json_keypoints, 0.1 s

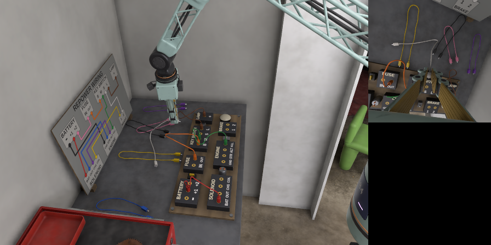R 829 -402 151, -2 -16 -99, 13 -98 16, 13. Base. Camera 528 738 1027, 17 -77 -61, -98 -18 -6
{"arm": {"points": [831.3, -382.7, 269.1, 826.9, -385.8, 148.1, 831.1, -417.9, 153.2]}, "base": [0.0, 0.0, 0.000]}

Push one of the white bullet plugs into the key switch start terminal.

{"arm": {"points": [788.7, -386.6, 270.9, 801.7, -397.7, 151.7, 805.0, -417.1, 155.6]}, "base": [-0.1, 0.1, 0.000]}
